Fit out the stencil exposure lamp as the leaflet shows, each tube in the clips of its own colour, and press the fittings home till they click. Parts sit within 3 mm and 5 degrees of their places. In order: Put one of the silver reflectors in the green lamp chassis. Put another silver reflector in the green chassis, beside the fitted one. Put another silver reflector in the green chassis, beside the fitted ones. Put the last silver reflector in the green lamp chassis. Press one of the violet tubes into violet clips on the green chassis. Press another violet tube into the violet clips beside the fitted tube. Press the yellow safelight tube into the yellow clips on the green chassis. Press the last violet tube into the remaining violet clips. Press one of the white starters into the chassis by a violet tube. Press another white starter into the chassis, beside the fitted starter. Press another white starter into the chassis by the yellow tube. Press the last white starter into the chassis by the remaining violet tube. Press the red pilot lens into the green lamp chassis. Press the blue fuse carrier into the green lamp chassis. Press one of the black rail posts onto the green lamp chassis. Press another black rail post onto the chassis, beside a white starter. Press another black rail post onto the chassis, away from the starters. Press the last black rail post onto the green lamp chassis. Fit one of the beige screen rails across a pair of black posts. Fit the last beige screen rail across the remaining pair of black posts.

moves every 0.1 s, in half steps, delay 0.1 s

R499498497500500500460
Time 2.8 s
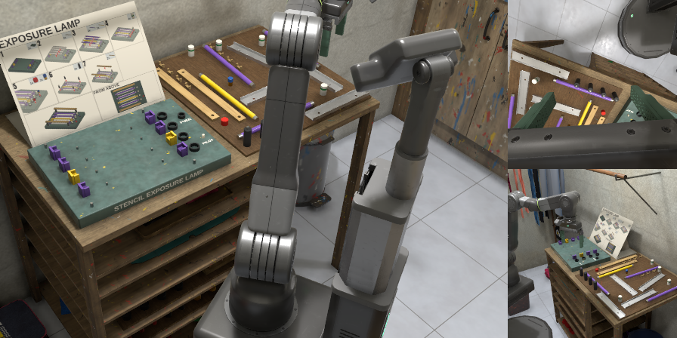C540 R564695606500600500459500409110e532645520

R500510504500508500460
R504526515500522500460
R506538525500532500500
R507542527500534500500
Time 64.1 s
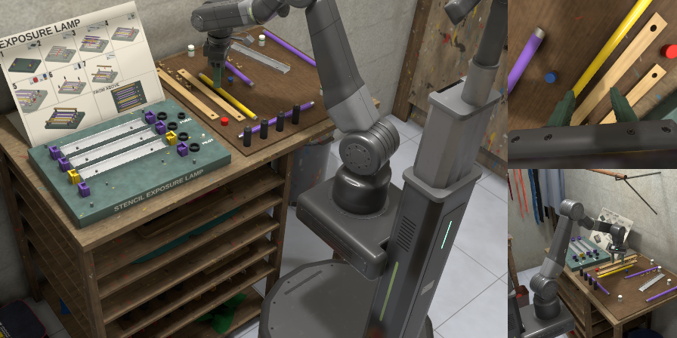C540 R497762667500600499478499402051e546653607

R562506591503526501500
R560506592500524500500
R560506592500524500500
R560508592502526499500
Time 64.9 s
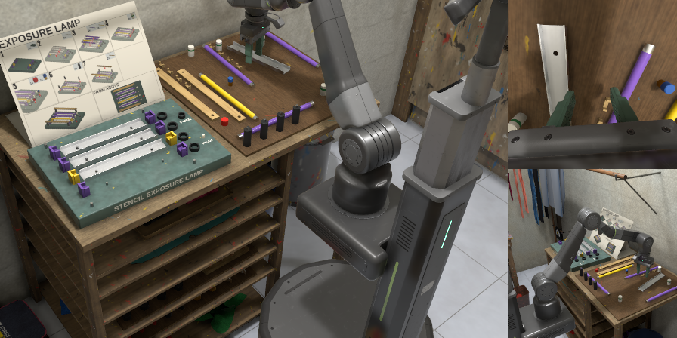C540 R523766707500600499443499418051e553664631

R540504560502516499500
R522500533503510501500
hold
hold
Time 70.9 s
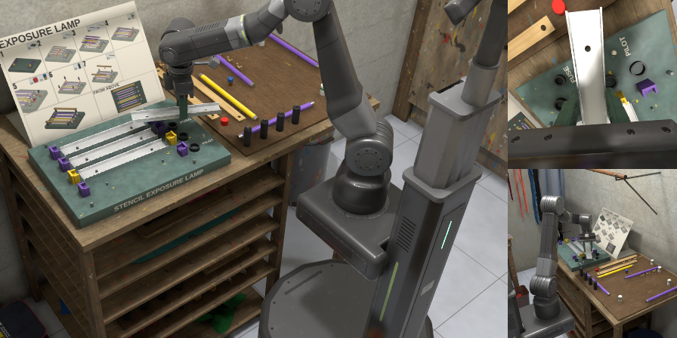C540 R468753603500600500530500405037e543648576

R455498405500478500500
R453498406498478501500
R453500406498478501500
R453504406498478501500
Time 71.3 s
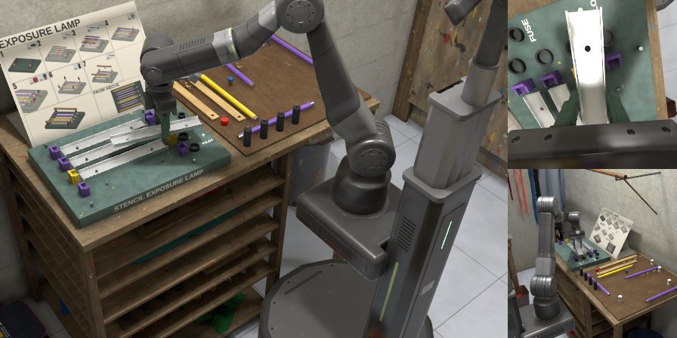C540 R457753582501600500546500411037e537651568

R455518409498476501500
R458532417498478501500
R471542443498486501500
R487546470500492500500
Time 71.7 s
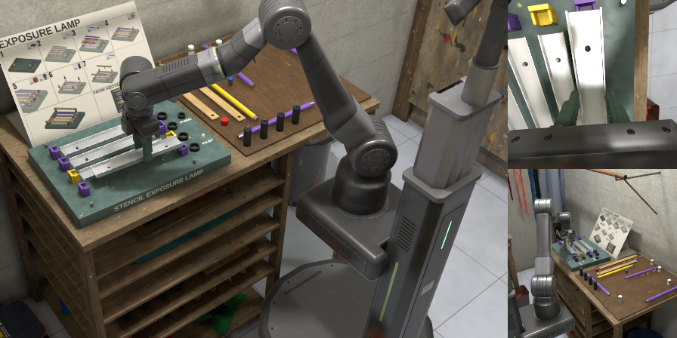C540 R448760565501600500558500419037e529656560

R498530489
hold
R501498502499500503500
hold
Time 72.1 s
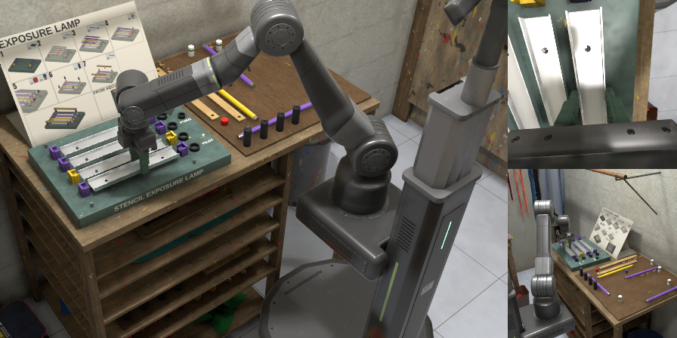C540 R447764564500600500560500420037e527658559

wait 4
R504496502
hold
hold
hold
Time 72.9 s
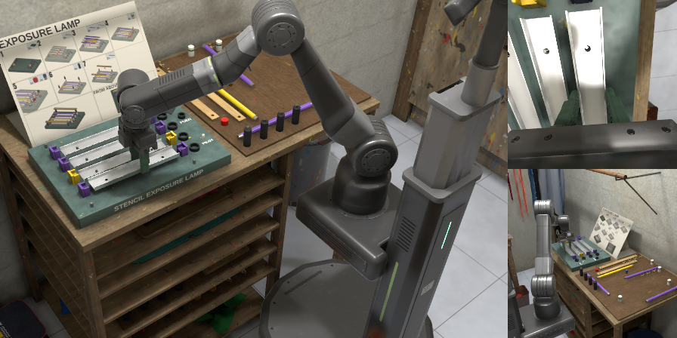C540 R447764564500600500560500420037e527657559

R501504502
R501508502
R501512502
R501512502
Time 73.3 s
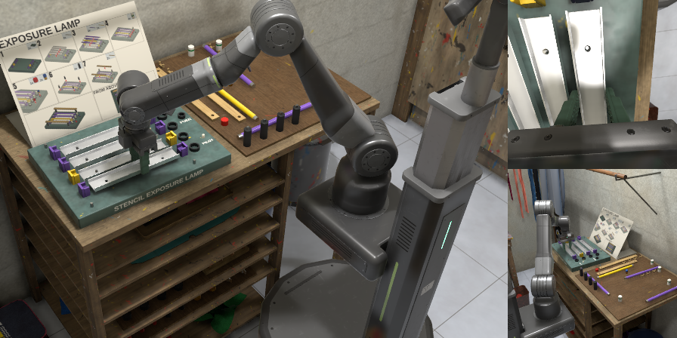C540 R447766564500600500560500420037e526658559

R501512502
R503510501500500500500
hold
R503502501
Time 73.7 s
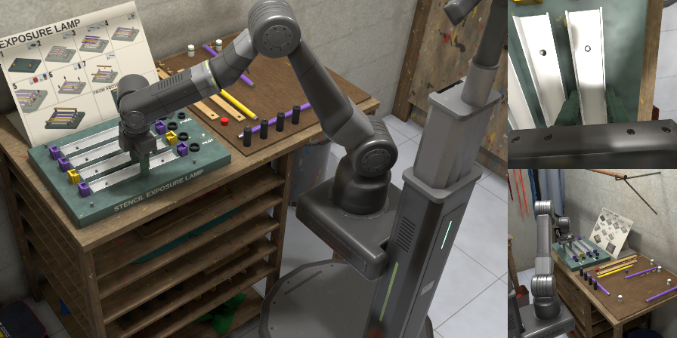C540 R447768564500600500560500420037e525659559

hold
hold
R503498501
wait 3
R500498500500500500510
R500498500500500500508
hold
hold
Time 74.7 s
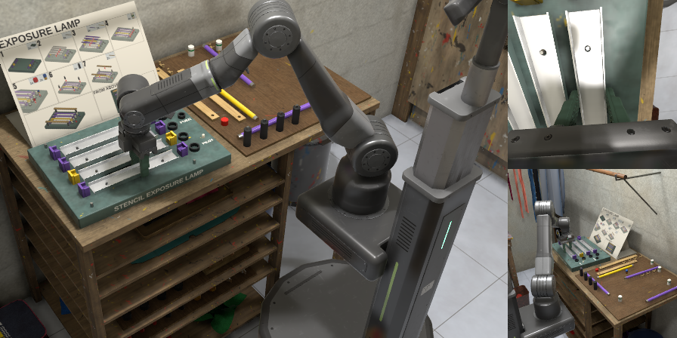C540 R447768564500600500560500420045e525659559

hold
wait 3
R505474504
R512452511500502500500
R532446536500512500500
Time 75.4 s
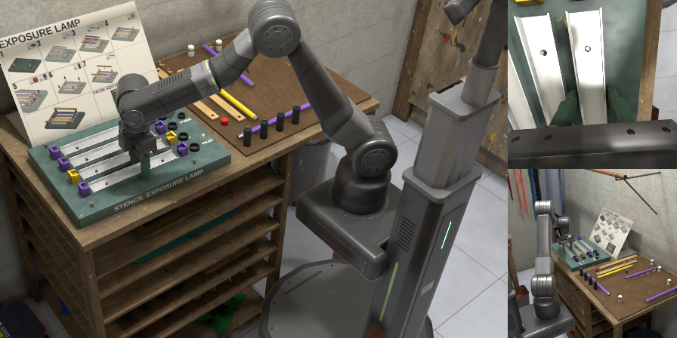C540 R448764565500600500560500420045e528657560

R551456564500520500484
R561472579500524500500
R565484582500524500500
R566494583500524500500
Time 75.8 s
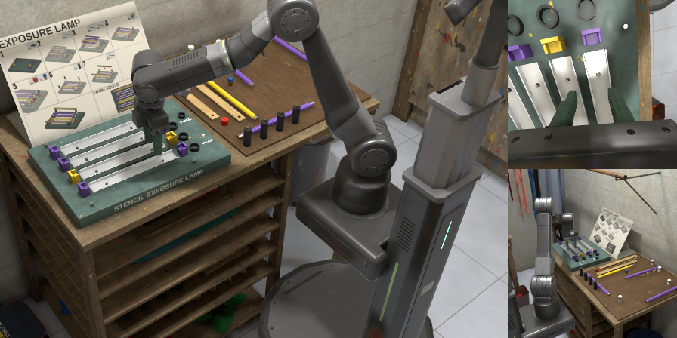C540 R458756579500600500547500412045e539650567

R567498585502524499500
R566500586502524499500
R565502584500524500500
R566502583500524500500
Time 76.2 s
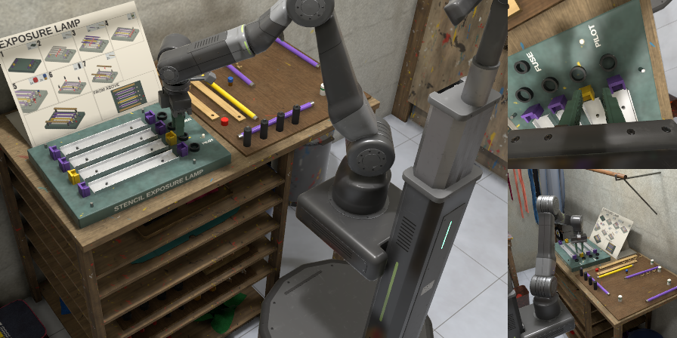C540 R474756600500600500528500404029e547646575

R566504583502524499500
R567504585502524499500
R567504585502524499500
R566502583500524500500
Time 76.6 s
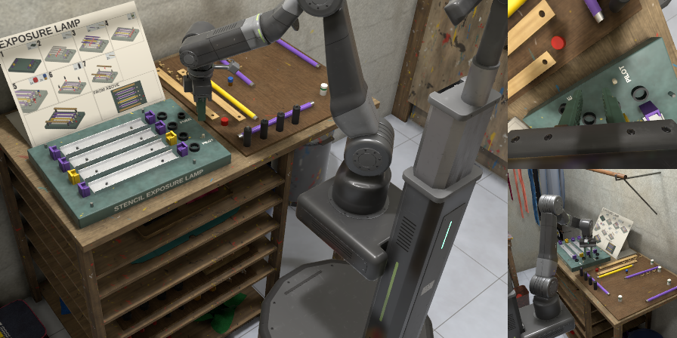C540 R487757616500600500512500401029e553644581

R566502583500524500500
R565502584502524499500
R565504584502524499500
R565504584502524499500
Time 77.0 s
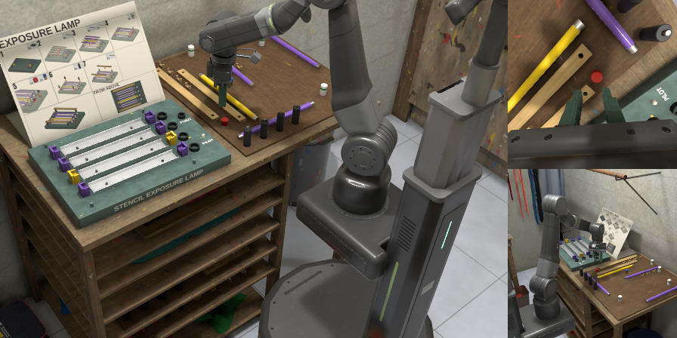C540 R501758634500600500494500400029e557643588

R567504585502524499500
R566504583502524499500
R565504584500524500500
R565504584500524500500
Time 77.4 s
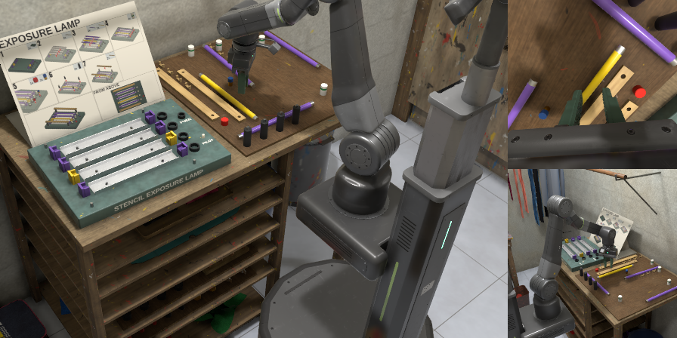C540 R515759653500600499475500403029e560644596

R565504584502524499500
R566504583502524499500
R566502583502524499500
R565504582502524499500
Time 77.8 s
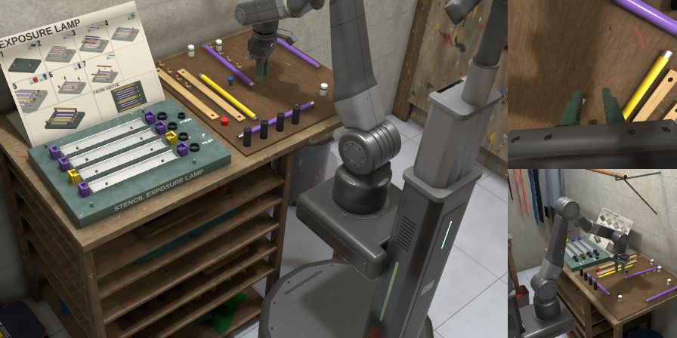C540 R529760672500600499458499409029e563647607

R563504583502524499500
R565504584502524499500
R566502583500524500500
R565502582500524500500
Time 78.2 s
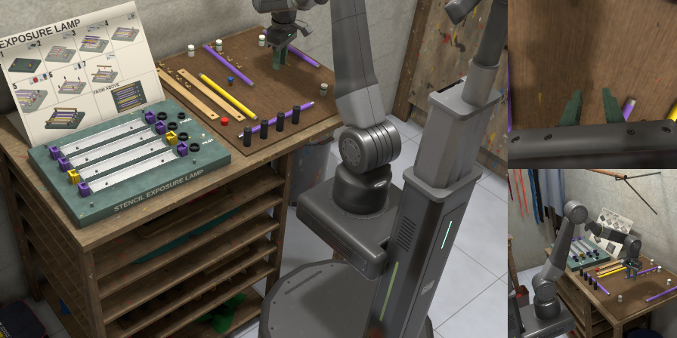C540 R545761693500600499440499420029e566651619

R565504582503524501500
R565504582502524499500
R564504580502524499500
R554502569502520499500
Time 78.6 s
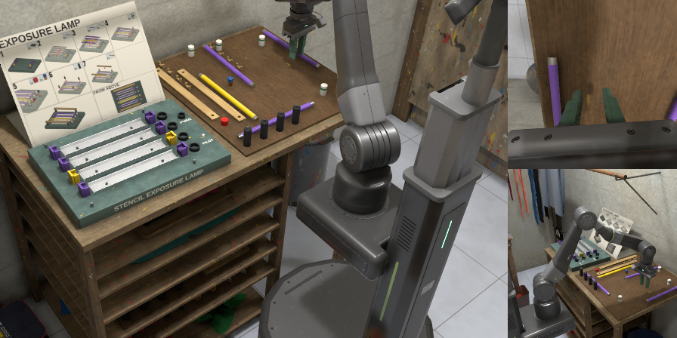C540 R559762711500600499427500432029e570658631

R542500554502516499500
R522500529
R507500507
hold
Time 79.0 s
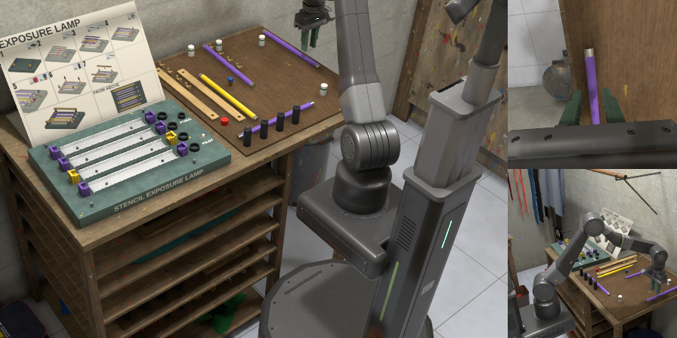C540 R565763719500600500422500437029e572661636

hold
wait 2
R498498497
R497498495
hold
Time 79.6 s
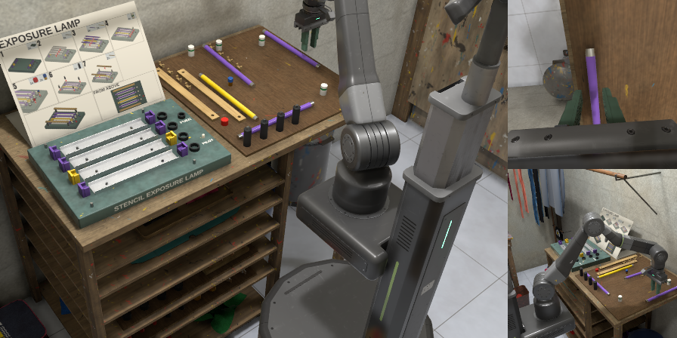C540 R565763718500600500422500437029e572661636

hold
hold
R489502512
R476508529
R463516545
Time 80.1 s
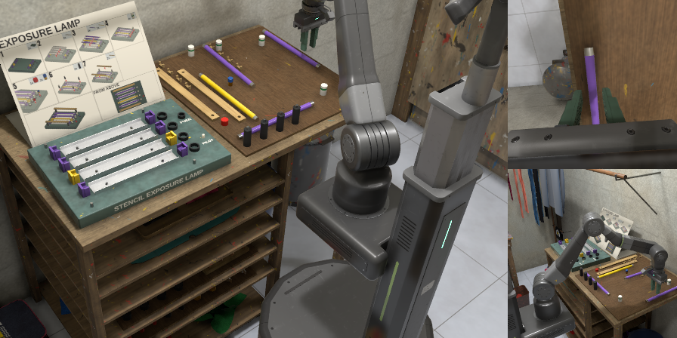C540 R563763720500600500422500437029e570664639

R455518555
R455526555
R463532545501502502500
R478536525
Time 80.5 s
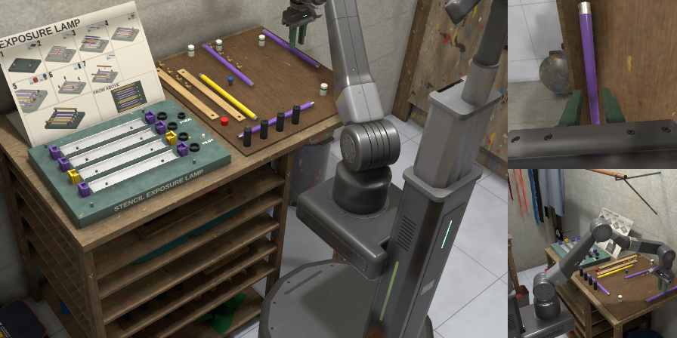C540 R554769732501600500422500437029e564675648

R493534507
R500520500
R501506497
hold
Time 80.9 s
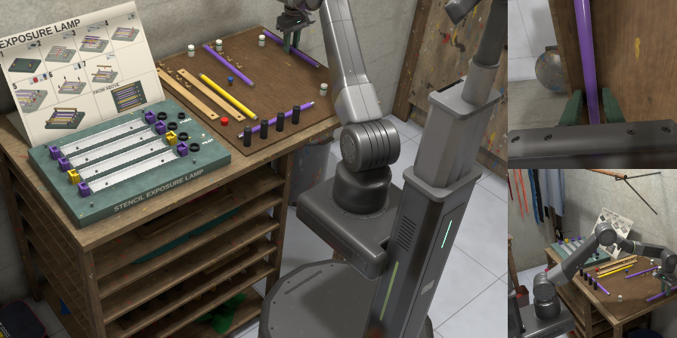C540 R552775734500600500422500438029e564678650

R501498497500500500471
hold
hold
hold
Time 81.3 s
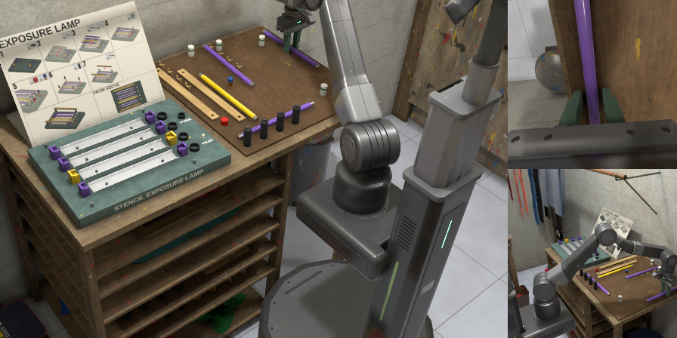C540 R552775734500600500422500438015e564678650

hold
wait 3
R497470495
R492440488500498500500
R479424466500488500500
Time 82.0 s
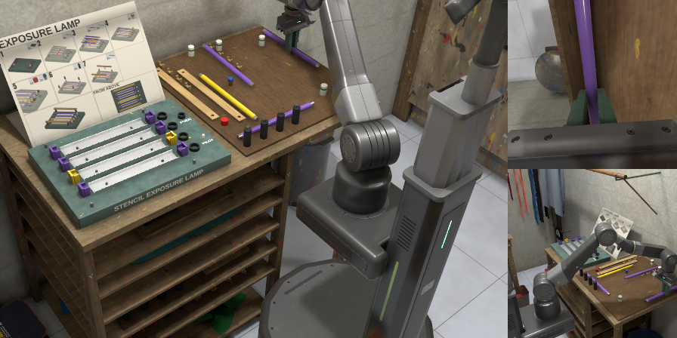C540 R552771734500600500422500438015e564675648

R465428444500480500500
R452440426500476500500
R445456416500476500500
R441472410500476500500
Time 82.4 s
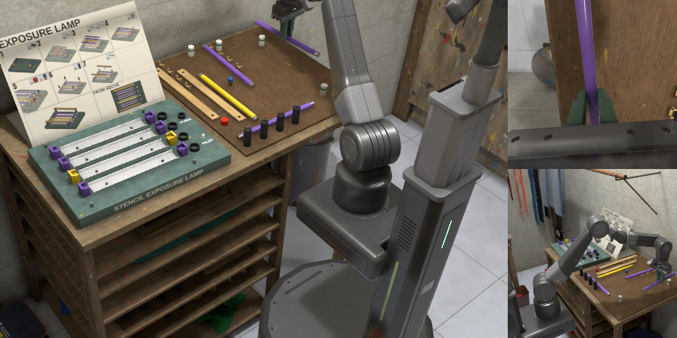C540 R542756719500600500433500425015e562663635

R440482408498474501500
R440490408498474501500
R440494408500476500500
R438498409500476500500
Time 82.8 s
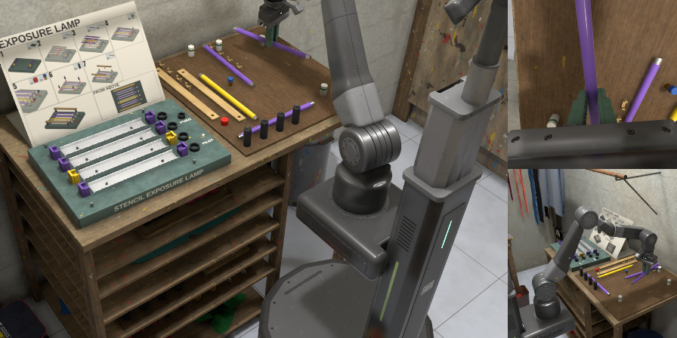C540 R530754701500600500447500415015e559655621

R438498409498476501500
R437498410498476501500
R437498410500476500500
R436498413500476500500
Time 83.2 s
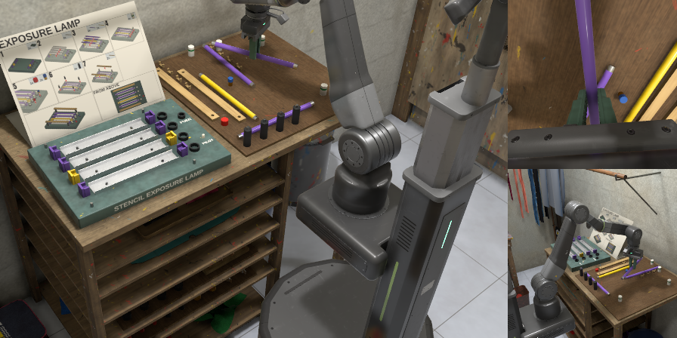C540 R516754682500600500463500407015e555650609

R434498414500476500500
R431498416498476501500
R429498417498476501500
R429498417498476501500
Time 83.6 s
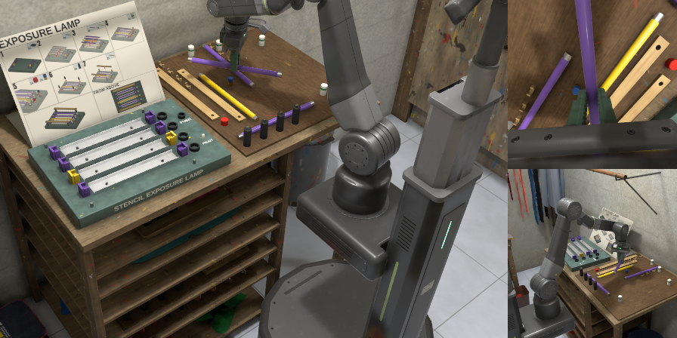C540 R501754663500600500481500402015e551648600

R428498419500474500500
R424498421500474500500
R424498424498476501500
R422498425498476501500
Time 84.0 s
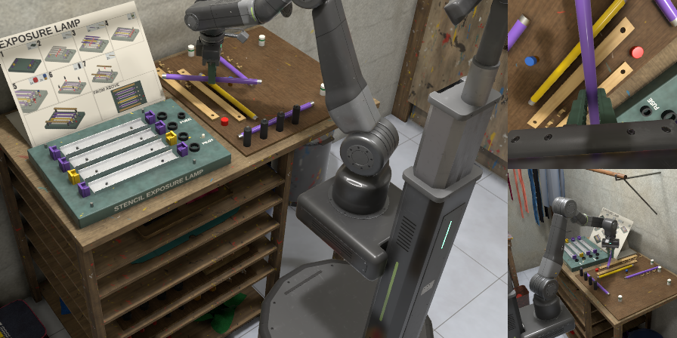C540 R482754644500600500502500400015e545649593

R421498426499476503500
R420498429501476502500
R420498431500476500500
R416498434498476501500
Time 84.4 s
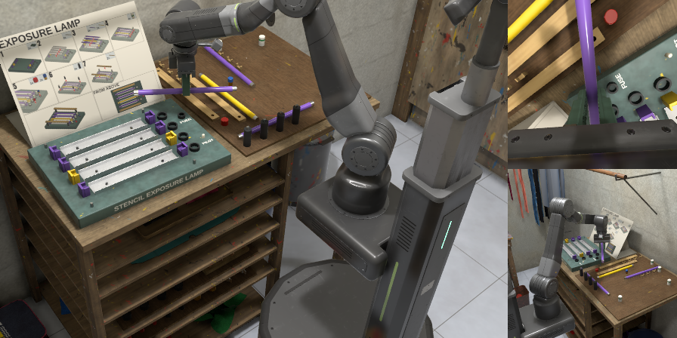C540 R467754630500600500519500402015e536653587

R415498435498476501500
R415498435498476501500
R415498435499476503500
R416500436501476502500
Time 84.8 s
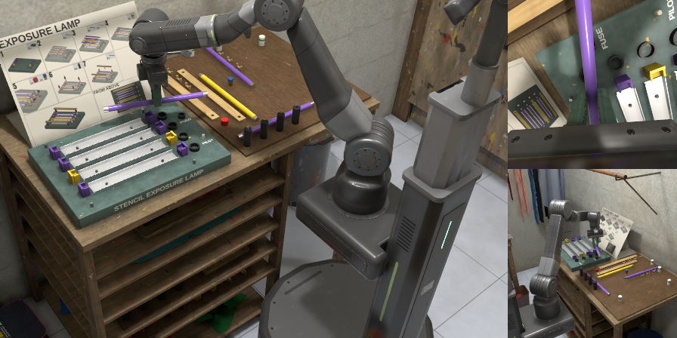C540 R447754616500600500536500407015e525660582

R416500436500474500500
R414502438498474501500
R418506440499476503500
R435512450501482502500
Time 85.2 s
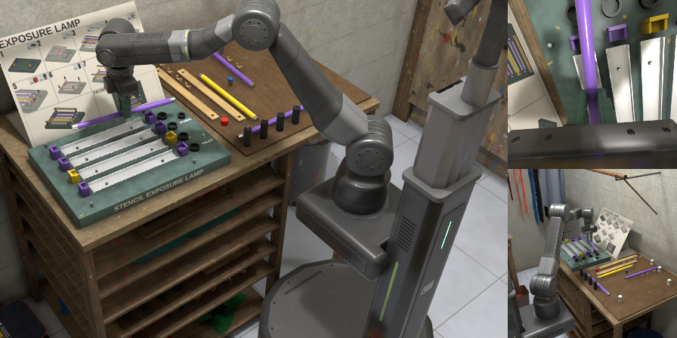C540 R428754602500600500553500415015e512671576

R455516465500488500500
R479510483
hold
R503498498499500503500
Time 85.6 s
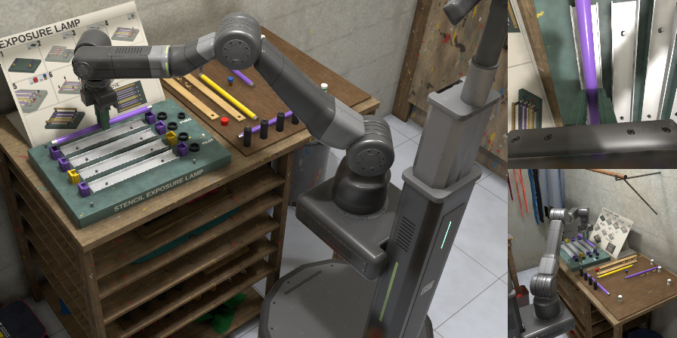C540 R419757595501600500560500420015e507676574

hold
R503498501
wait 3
R504496502
hold
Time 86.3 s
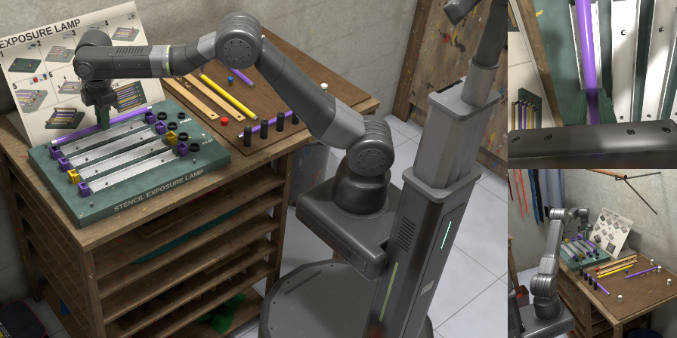C540 R420757595500600500560500420015e507676574

hold
hold
R502504499498500501500
R500510500498502504500
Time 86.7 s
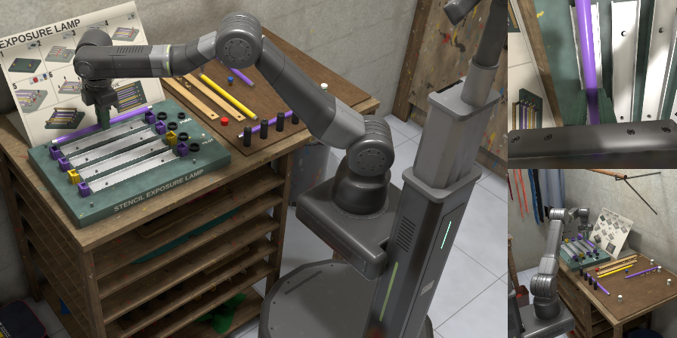C540 R420758596499600499560500420015e507676574

R501512502
R503510501
R504506502
R507504503
